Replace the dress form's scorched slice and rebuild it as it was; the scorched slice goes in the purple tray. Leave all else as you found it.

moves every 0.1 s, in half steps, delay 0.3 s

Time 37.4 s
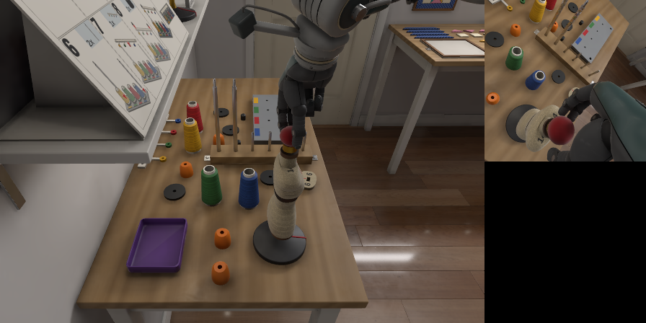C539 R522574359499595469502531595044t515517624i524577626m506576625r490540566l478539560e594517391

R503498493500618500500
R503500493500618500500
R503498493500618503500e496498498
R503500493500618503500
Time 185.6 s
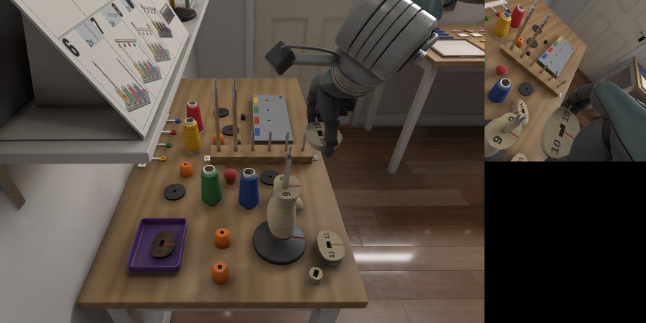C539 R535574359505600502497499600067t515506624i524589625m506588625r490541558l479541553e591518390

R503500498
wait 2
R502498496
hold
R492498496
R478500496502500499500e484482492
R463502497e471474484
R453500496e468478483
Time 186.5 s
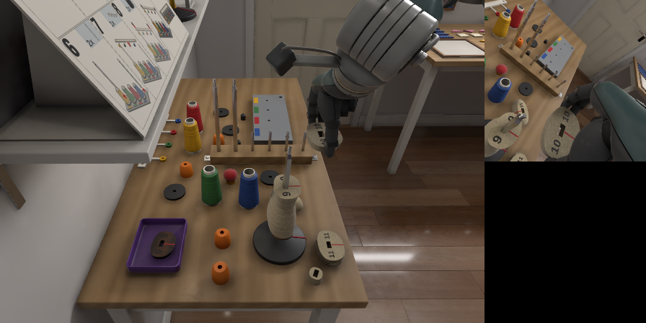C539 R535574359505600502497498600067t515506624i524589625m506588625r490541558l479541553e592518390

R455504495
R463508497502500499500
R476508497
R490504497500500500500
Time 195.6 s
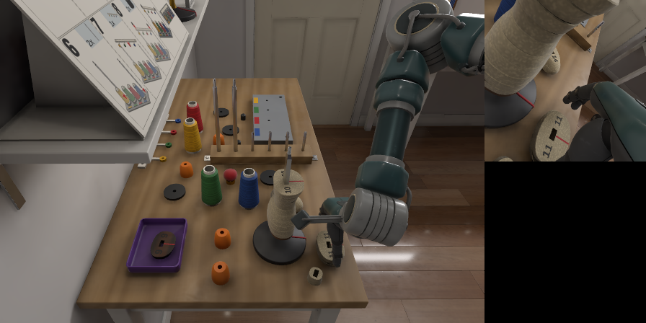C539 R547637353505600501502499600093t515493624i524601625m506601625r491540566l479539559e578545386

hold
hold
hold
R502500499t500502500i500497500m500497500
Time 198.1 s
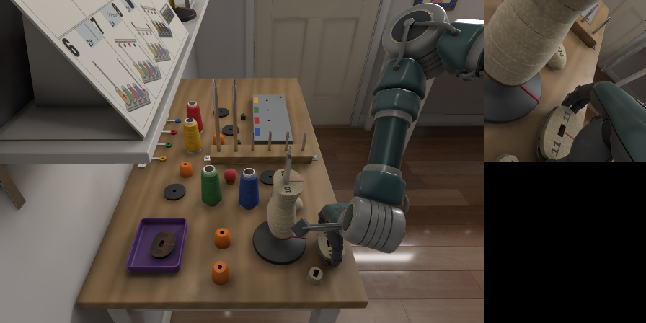C539 R548641353505600501500499600072t515504624i523591625m506591625r490541559l478540554e577547385

R499410498
R496400501i500496500r500501499
R491394501e530452515
R490394502
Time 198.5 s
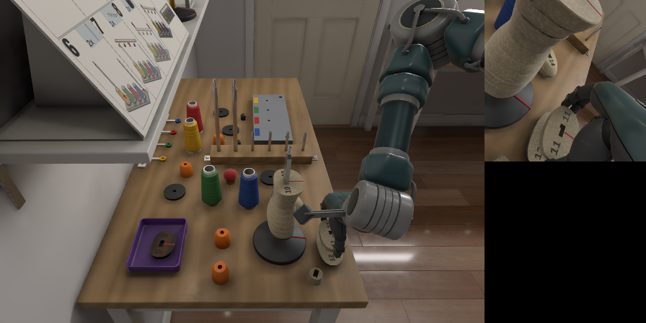C539 R547631353505600501500499600072t515504625i524591626m506590625r490542559l478541553e580543387

R487394502
R485396503
R480394507500498500500
R477396509
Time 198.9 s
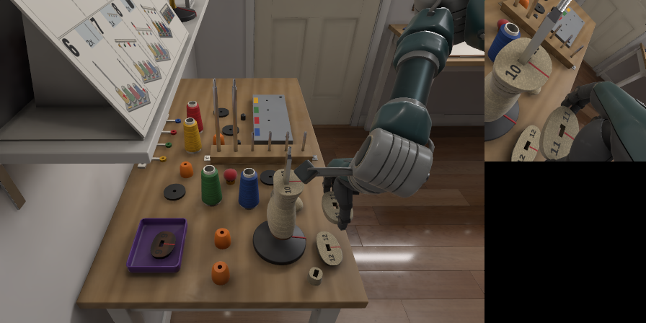C539 R546609354505600501500499600072t515503624i524591626m506590625r490542558l478541553e586534390

R471400511502498499500e514452500
R466406514502498499500e508446494
R464422515501496502500e506452491
R469444512e505462494
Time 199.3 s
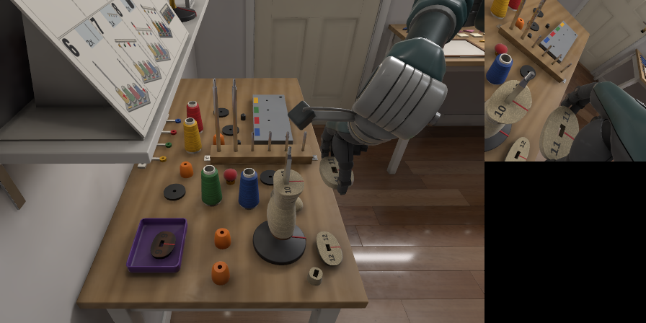C539 R542588356505600501499499600072t515503624i524591626m506590625r490542558l478541553e591527391

R483472507e501478494
hold
hold
hold
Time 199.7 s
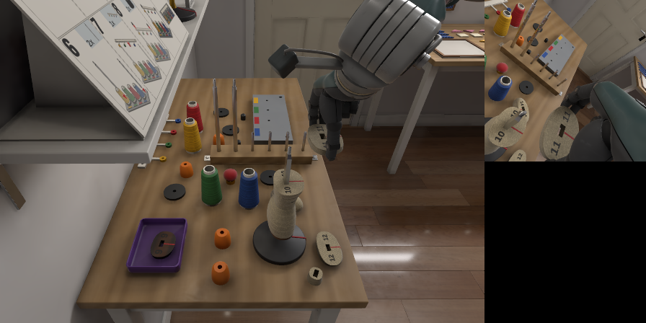C539 R535574359505600501496499600072t515503624i524591626m506590625r490542558l478541553e592517390

hold
hold
R485500496
R469500497
R456502497
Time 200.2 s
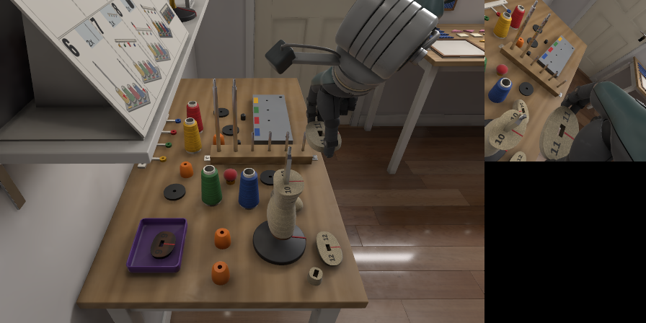C539 R534574359505600501496499600072t515503624i524591626m506590625r490542558l478541553e592516390

R453504496500498500500
R458506496
R469508497
R484506499501500502500
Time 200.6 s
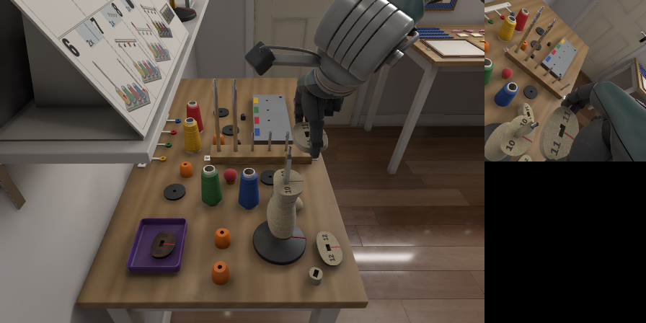C539 R528574359505600501496499600072t515503624i524591626m506590625r490542558l478541553e587515388

R496502498
hold
hold
hold
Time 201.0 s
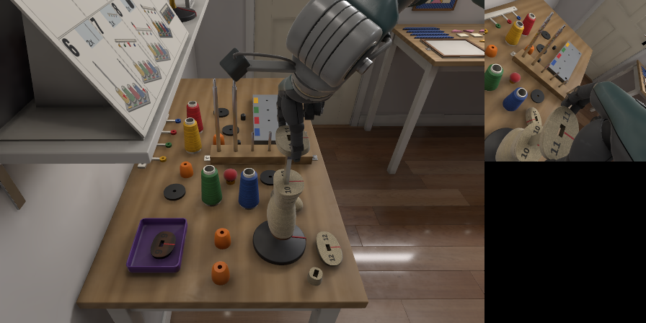C539 R522575359505600501496499600072t515503624i524591626m506590625r490542558l478541553e582514386

hold
R503502498
R503506498
R503510498
R500514497
R500516497
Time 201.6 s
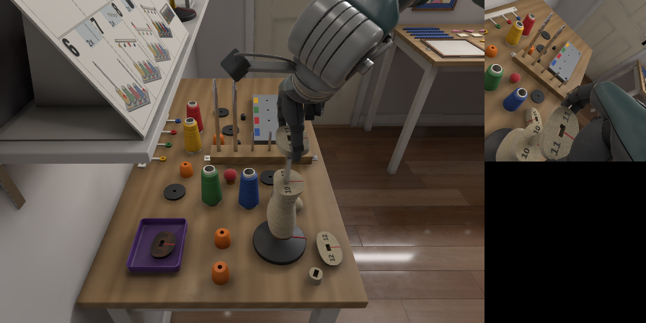C539 R522576359505600501496499600072t515503624i524591626m506590625r490542558l478541553e582514386

R500514497
R502512496
R503510498
R503506498
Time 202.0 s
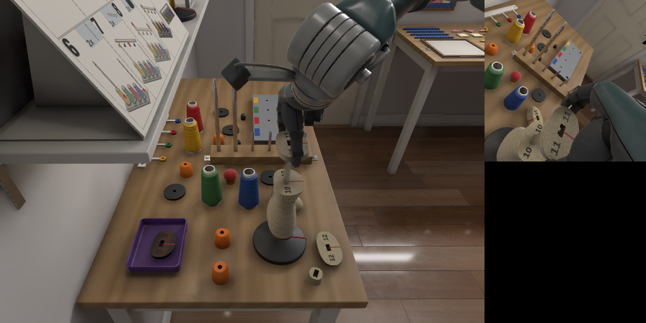C539 R522579359505600501496499600072t515503624i524591626m506590625r490542558l478541553e582516386

hold
hold
hold
R500500497
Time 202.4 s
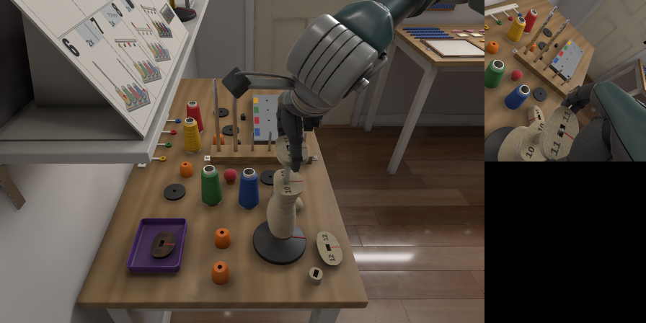C539 R522581359505600501496499600072t515503624i524591626m506590625r490542558l478541553e581516386

R500502497
hold
R503504498
R503506498
R503506498
R500506497
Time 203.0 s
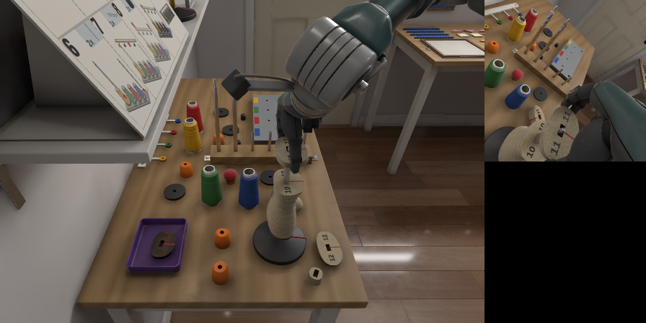C539 R522581359505600501496499600072t515503624i524591626m506590625r490542558l478541553e581517386

R500506497
hold
hold
hold
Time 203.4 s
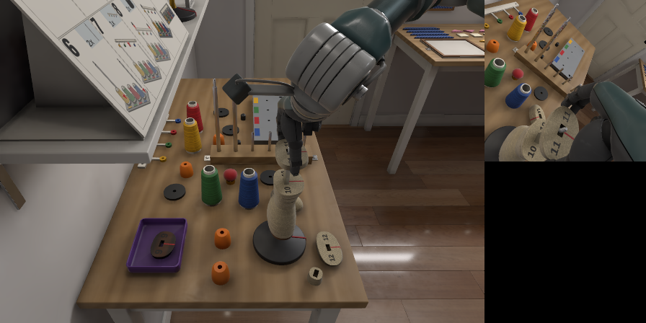C539 R522583359505600501496499600072t515503624i524591626m506590625r490542558l478541553e581517386

R503510498e499500498
R503522498e496502498
R502530496
R502532496
R503534498
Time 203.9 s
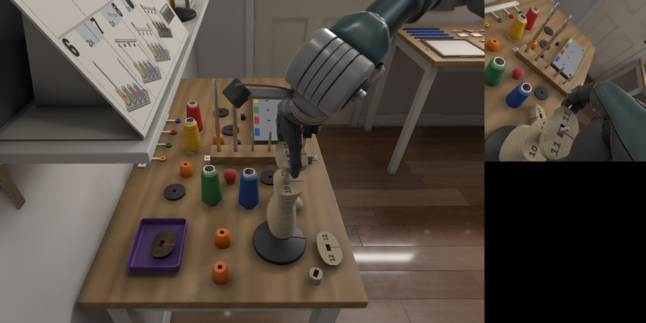C539 R522585359505600501496499600072t515503624i524591626m506590625r490542558l478541553e581517386

R502532499
R503530498
R502526496
R502522496
